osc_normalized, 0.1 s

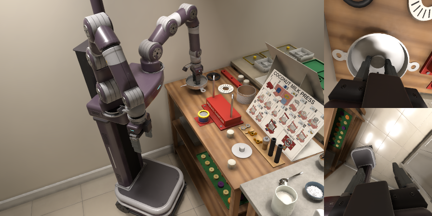R 282 -318 1084, 1 0 -100, -1 -100 0, 78. L 193 514 830, 1 1 -100, 71 -71 0, 41. Base. Camera 741 -895 1831, -40 67 -63, 89 44 -11

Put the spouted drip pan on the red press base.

[0.000, 0.000, 0.000, 0.000, 0.000, 0.000, -0.67, -0.002, 0.001, 0.177, 0.000, 0.000, 0.000, 0.34, 0.000, 0.000, 0.000]
